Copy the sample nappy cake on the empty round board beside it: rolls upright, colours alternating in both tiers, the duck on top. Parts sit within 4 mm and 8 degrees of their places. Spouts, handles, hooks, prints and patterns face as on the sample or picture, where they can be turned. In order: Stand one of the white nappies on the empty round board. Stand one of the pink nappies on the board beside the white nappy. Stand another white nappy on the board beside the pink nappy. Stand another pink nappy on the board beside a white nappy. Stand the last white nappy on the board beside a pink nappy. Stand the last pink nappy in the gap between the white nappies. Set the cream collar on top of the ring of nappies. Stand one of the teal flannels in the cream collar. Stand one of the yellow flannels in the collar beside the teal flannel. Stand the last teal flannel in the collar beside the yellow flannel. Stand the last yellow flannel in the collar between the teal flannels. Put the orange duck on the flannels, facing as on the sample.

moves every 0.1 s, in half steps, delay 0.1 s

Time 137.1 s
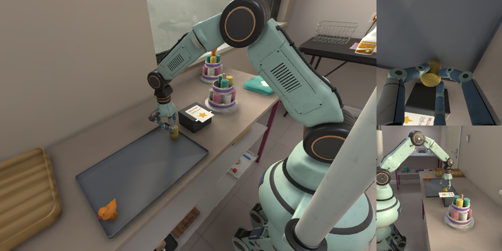C540 R470628404500600500454500589027t500470646i506504643m477516646e533518370

R500484500
R502466501
R503446503
R512428515
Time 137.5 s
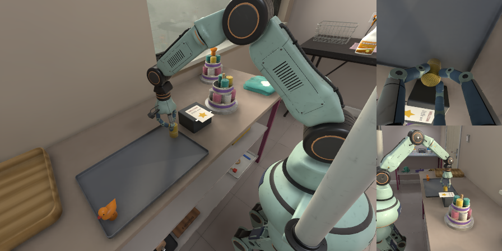C540 R470621404500600501454499589027t500470646i506504644m477515646e536515368

R523416530i497498498m505493497
R536416543498500499500
R546426555
R553440566t500507498i496497498m508493497
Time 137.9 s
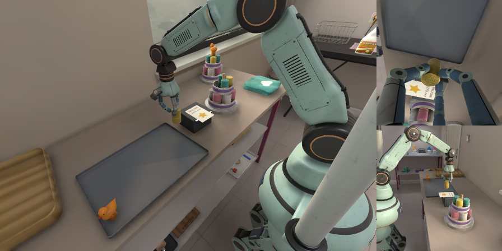C540 R477603412500600500454500589027t500470646i506504643m476514646e544509369

R559452572t500506498i497498498m506494497
R563460573
R564468576
R565472579500498500500m505495498
